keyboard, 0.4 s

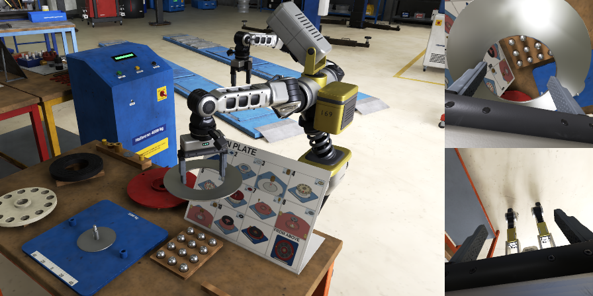R 94 536 1731, 0 100 0, 60 0 80, 110. L -46 535 893, 0 100 0, -93 0 -36, 100. Base. Camera 793, 1 45 89, 100 -1 0

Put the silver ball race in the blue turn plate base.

L> z10 B 125 12 10.6
